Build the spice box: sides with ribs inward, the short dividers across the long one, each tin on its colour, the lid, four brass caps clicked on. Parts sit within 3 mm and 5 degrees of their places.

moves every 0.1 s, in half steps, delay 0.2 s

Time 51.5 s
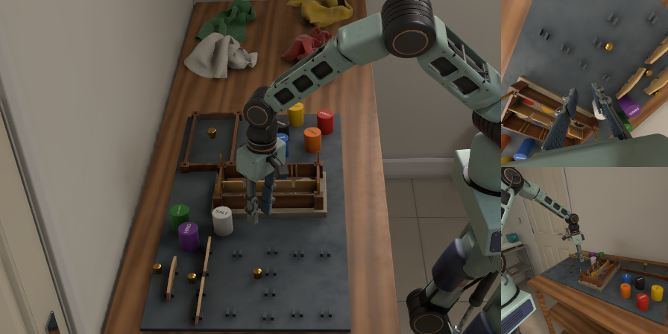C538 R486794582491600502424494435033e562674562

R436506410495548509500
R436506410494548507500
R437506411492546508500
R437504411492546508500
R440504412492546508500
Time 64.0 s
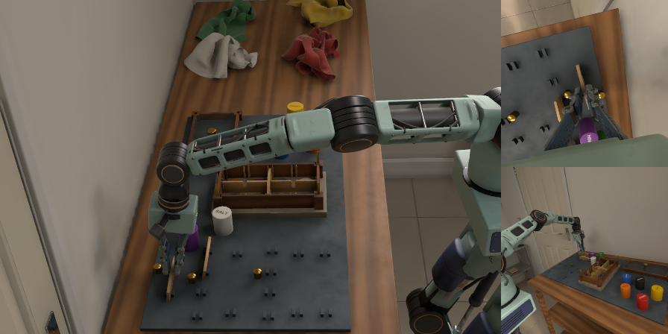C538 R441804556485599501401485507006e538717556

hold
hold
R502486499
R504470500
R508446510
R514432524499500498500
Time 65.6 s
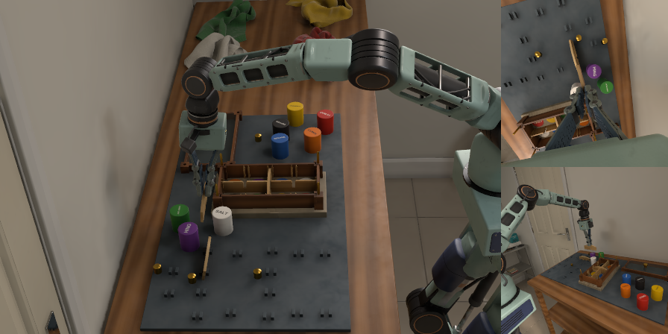C538 R461776592491600500401491507005e549688565

R552498593501500493500
R552506593500500494500e502490532
R547522587500500494500
R544538579
R529548555501500497500
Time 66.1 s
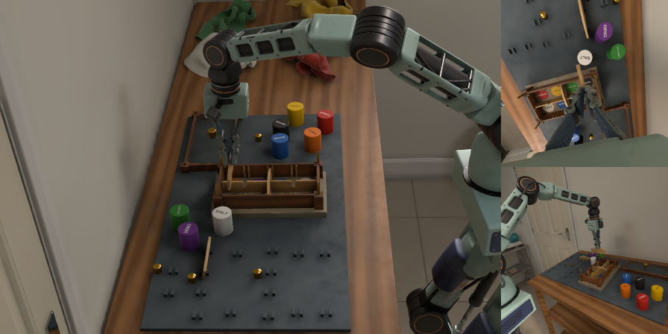C538 R476777620497600499400497507005e551682577

R517546530501500497500
R506534510
R501520502
hold
hold
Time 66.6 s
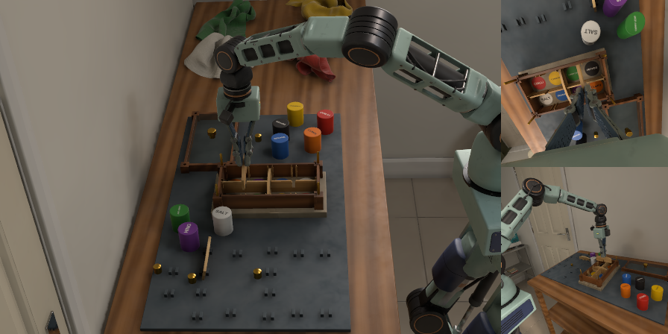C538 R481787628499600500400499507005e549685580

R500500500
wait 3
R497506503
R495512504
R497516503
R498518501
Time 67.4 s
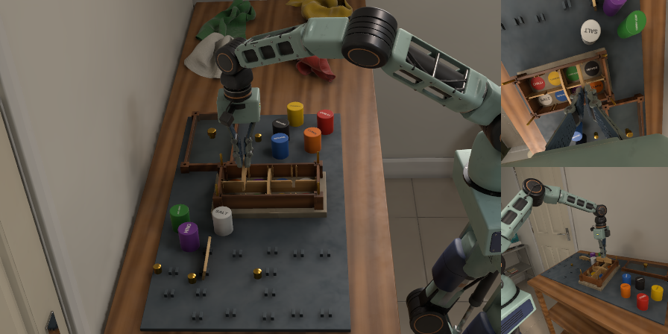C538 R480788628499600500400499507005e548686581

R500530500
R500542500
R500542500
R500536500
R500528500
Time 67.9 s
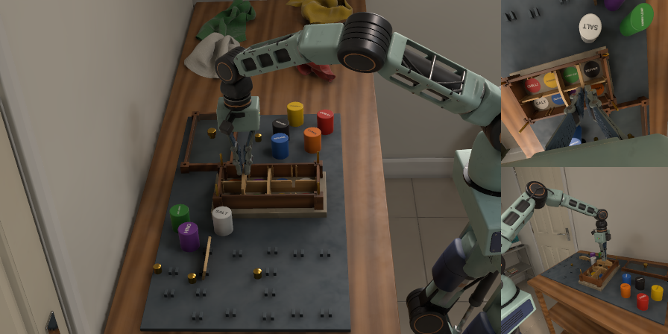C538 R480795628499600500400499507005e545689581

R500522500
R500514500
hold
R500506500
R500502500500500500510
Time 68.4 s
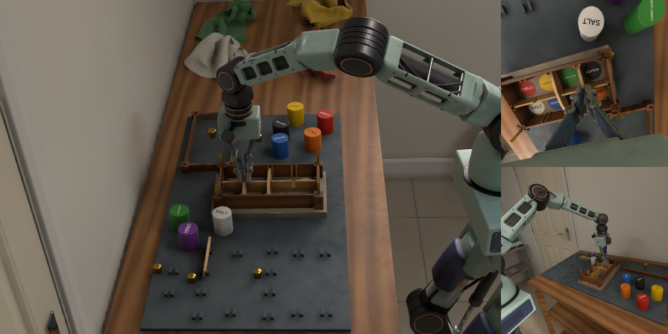C538 R480799628499600500400499507005e545690582

R500500500
R500498500
hold
R500498500
hold
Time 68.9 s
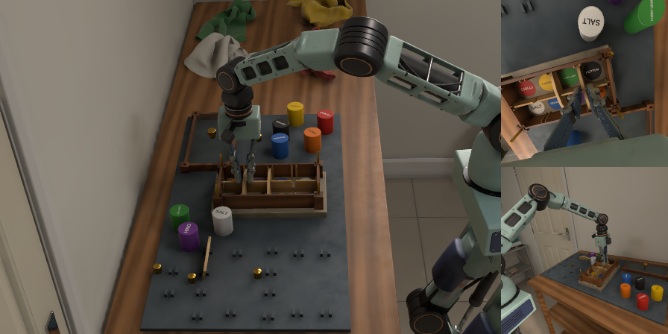C538 R480799628499600500400499507016e545690582

hold
R500486500
R498468496500500500520
R494450481501500502500
R486440460500500504500
R476454432500500506500
R467474410502500510500
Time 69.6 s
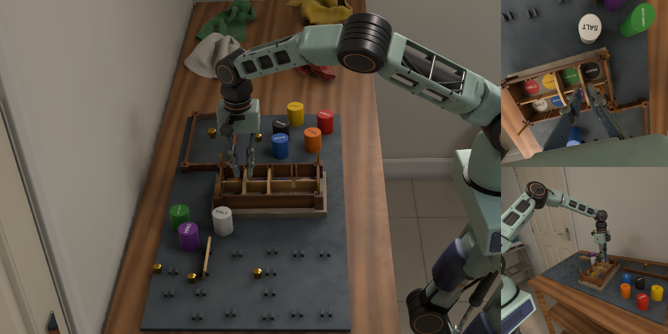C538 R479791626498600500400498507029e548685579

R462494394501500513500e516492439
R462506394500500511500
R461518395500500511500
R459522398501500513500
R463524396501500513500
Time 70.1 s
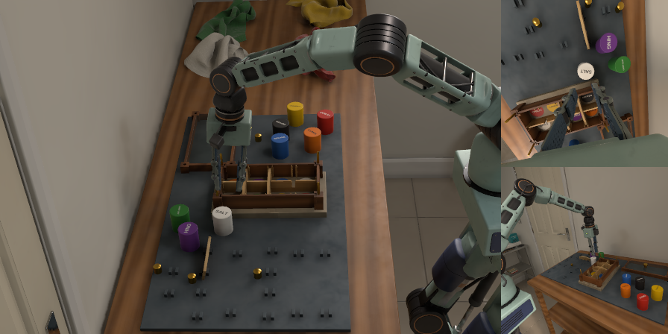C538 R470787600489599501401489507036e552684565

R465526400500500511500
R470532417499500509500
R476538436501500508500
R485530463
R494520485499500503500
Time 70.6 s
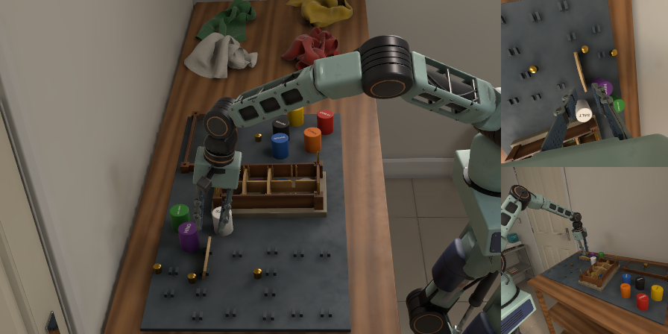C538 R461795575479598502402479507036e552689553

R499510498
hold
R500502500
hold
hold
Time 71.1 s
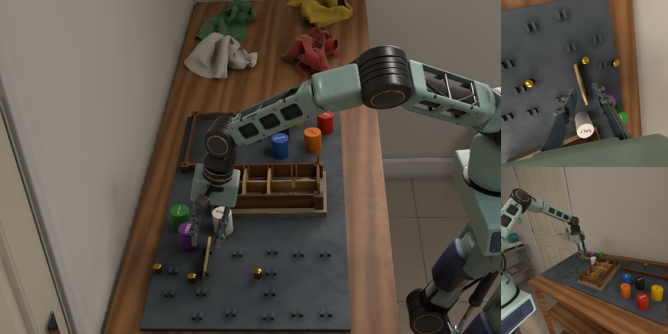C538 R460799572478597502403478507036e552690552

hold
R504510498501500502500
R506518498
R504522498
R500520500
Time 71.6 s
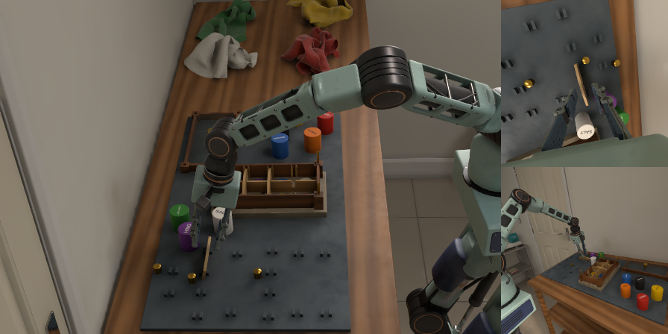C538 R460801572477597502403477507036e552691552

R500514500
R499506498
R500502500
hold
R500500500500500500464
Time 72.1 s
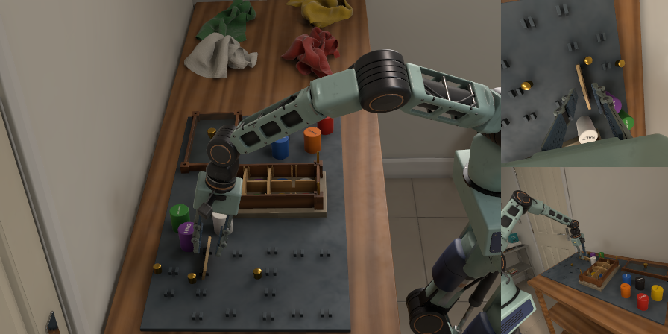C538 R460804572477597502403477507036e551692552

hold
hold
hold
hold
hold
hold
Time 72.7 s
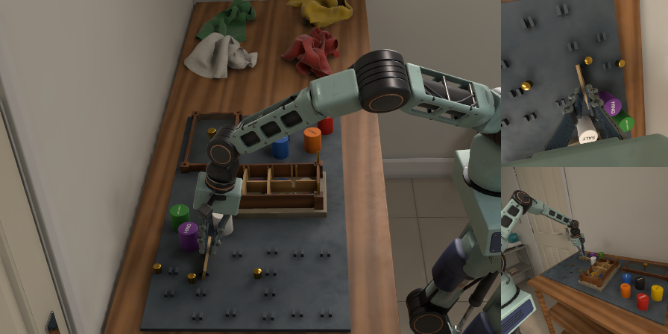C538 R460804571477597502403477507006e551692552

hold
R502488499
R506472500
R511448506
R515432515
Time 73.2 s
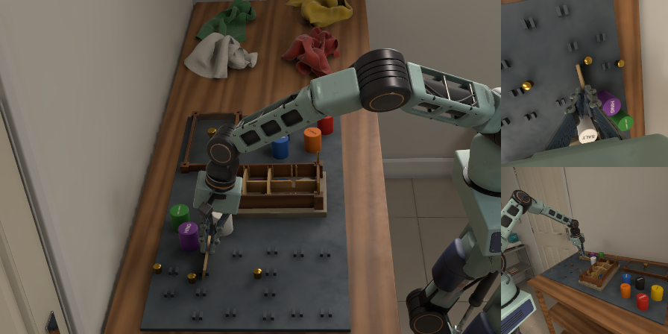C538 R461801571477597502403477507005e552690552

R529424533498500496500
R548434552499500492500
R561458568500500489500e527458523
R568478576500500489500e523464525
R571494577500500489500
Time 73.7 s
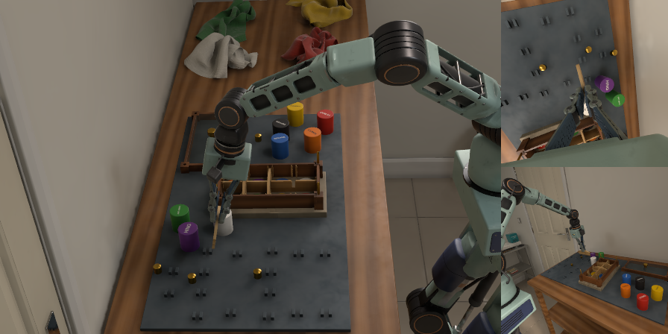C538 R470785582480598501402480507005e560678557

R572500578500500489500
R572504580500500489500
R572504578500500489500
R571504577500500489500
R572504578500500489500
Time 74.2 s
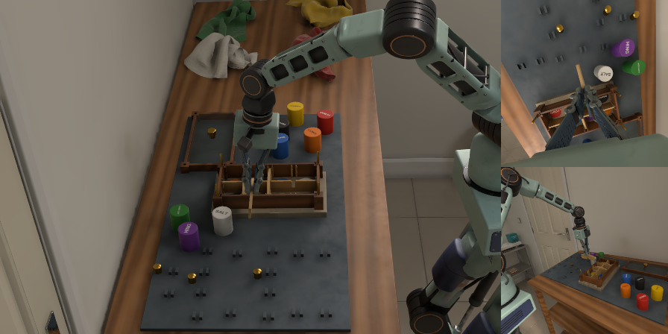C538 R490784603489599501401489507005e565670566

R569504577501500491500
R568504574501500491500
R555506559499500492500
R539508542500500494500
R521510524
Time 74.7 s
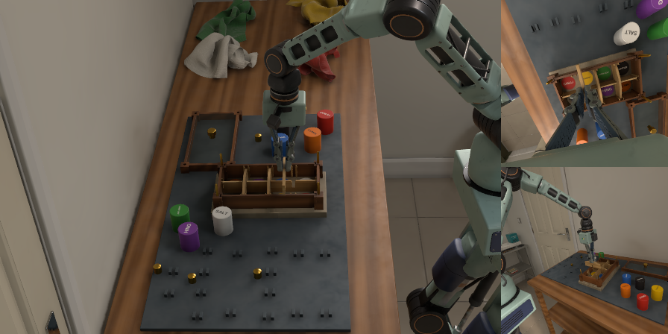C538 R508785623497600500400497507005e567667575

R508508510
hold
R500502500
hold
hold
